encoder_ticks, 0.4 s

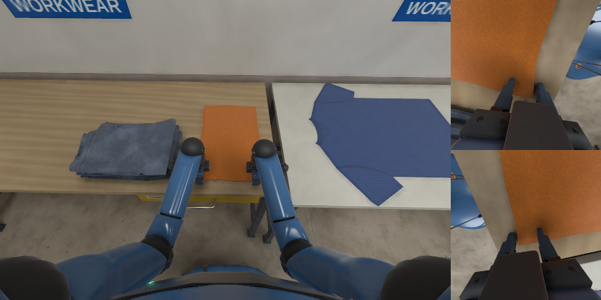R joints -13 10 96 -1 -101 -77, 505 -126 815, 9 0 -100, 100 -2 9, 46. L joints -15 12 94 -1 -101 -76, 510 106 815, 8 0 -100, -100 1 -8, 46. Torso joints 670. Base. Head 0 55. Camera 101 0 1585, 58 0 -82, 0 -100 0
1904,2164,3142,2033,894,1176,46,1880,2184,3114,2036,896,1180,46,670,0,0,2048,2048,2673

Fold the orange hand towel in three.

1906,2171,3130,2033,898,1174,37,1881,2190,3102,2036,905,1179,38,670,0,0,2048,2049,2673
